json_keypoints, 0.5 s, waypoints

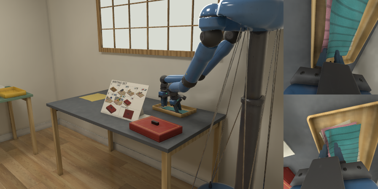R 617 -251 54, 0 0 -100, -22 -98 0, 24. L 466 -220 41, -9 -39 -92, -20 -89 40, 28. Base. Camera -344 1499 654, 55 -80 -25, -83 -56 -2
{"right": {"points": [617.2, -251.1, 174.1, 622.1, -229.9, 54.1, 612.4, -272.4, 54.1]}, "left": {"points": [477.3, -172.8, 150.5, 461.4, -241.3, 50.4, 471.0, -198.5, 31.1]}, "base": [0.0, 0.0, 0.000]}

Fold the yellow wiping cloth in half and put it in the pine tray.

{"right": {"points": [624.7, -253.8, 202.1, 629.6, -232.6, 82.1, 620.0, -275.0, 82.1]}, "left": {"points": [476.3, -167.4, 182.1, 460.3, -237.0, 82.8, 470.1, -194.5, 63.0]}, "base": [0.1, -0.1, 0.000]}
